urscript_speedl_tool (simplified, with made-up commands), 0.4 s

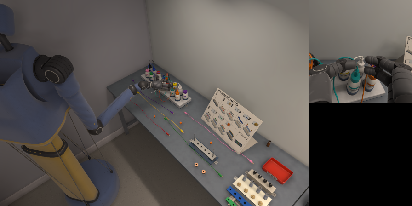R 21 1211 1457, 91 27 32, 36 -14 -92, 19, tips 0 -21 158, 15 20 160, -15 20 160. Base. Camera 1402, -7 70 71, 99 10 0

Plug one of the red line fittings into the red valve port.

speedl(in_tool([0.001, 0.063, -0.109, 0.19, -0.62, -0.70]), a=5)
rq_move(223)
set_thumb([0.000, 0.000, 0.000])
set_index([0.000, 0.000, 0.000])
set_middle([0.000, 0.000, 0.000])
set_base([0.000, 0.000, 0.000])
